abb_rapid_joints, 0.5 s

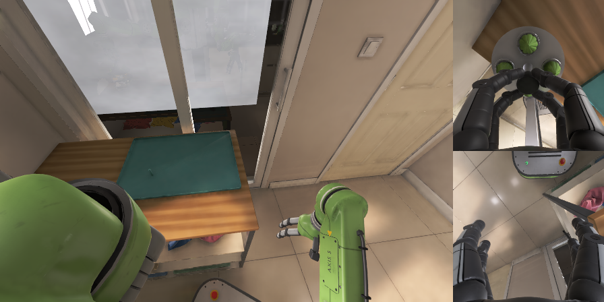R joints -15 -51 96 74 105 165 30, 369 -119 60, 0 0 -100, 0 100 0, 126, tips 18 -74 147, 18 74 147, -18 74 147, -18 -74 147. L joints 95 67 33 9 126 140 -164, 24 812 209, 0 0 -100, 96 -27 0, 9, tips 19 11 146, 18 -14 145, -18 -14 146, -18 13 146. Torso joints 632. Base. Head 25 46. Camera 104 37 660, 63 29 -72, 42 -91 0
T_ROB_R: MoveAbsJ [-14.8,-51.3,95.8,73.8,105.0,164.8,29.7], vmax, fine, tool0;
T_ROB_R: g_MoveTo 126.1;
T_ROB_R: Set_thumb [18.4,-73.8,146.7];
T_ROB_R: Set_index [18.4,73.7,146.7];
T_ROB_R: Set_middle [-18.4,73.7,146.7];
T_ROB_R: Set_ring [-18.4,-73.7,146.7];
T_ROB_L: MoveAbsJ [95.2,67.2,32.8,8.9,126.4,139.6,-164.5], vmax, fine, tool0;
T_ROB_L: g_MoveTo 8.7;
T_ROB_L: Set_thumb [19.0,11.0,145.7];
T_ROB_L: Set_index [18.4,-13.7,145.2];
T_ROB_L: Set_middle [-18.4,-14.5,145.6];
T_ROB_L: Set_ring [-18.4,13.1,145.6];
Set_torso [631.8];
Set_base [0.0,0.0,0.0];
Set_head [25.0,45.8];

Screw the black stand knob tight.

T_ROB_R: MoveAbsJ [-14.8,-51.3,95.8,73.7,104.9,164.9,29.8], vmax, fine, tool0;
T_ROB_L: MoveAbsJ [95.2,67.6,32.0,9.1,126.5,139.4,-164.5], vmax, fine, tool0;
T_ROB_L: g_MoveTo 14.6;
T_ROB_L: Set_thumb [19.3,14.5,145.9];
T_ROB_L: Set_index [18.4,-16.8,145.7];
T_ROB_L: Set_middle [-18.4,-17.6,145.9];
T_ROB_L: Set_ring [-18.4,16.6,146.1];
Set_head [24.9,45.8];
